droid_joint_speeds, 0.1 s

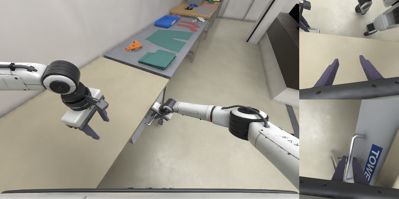R joints 58 14 -98 57 -116 36 -96, 567 -34 682, 31 29 -91, 42 82 40, 22. L joints 107 52 -113 128 92 -76 -30, 348 200 952, 0 0 -100, -97 25 0, 70. Torso joints 408. Base. Head 0 50. Camera 147 0 1372, 64 0 -77, 0 -100 0

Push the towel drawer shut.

[0.06, 0.14, -0.01, 0.27, -0.11, 0.08, 0.18, 0.82, 0.00, 0.00, 0.00, 0.00, 0.00, 0.00, 0.00, 0.46, 0.001, 0.000, 0.000, 0.00, 0.00, 0.00]
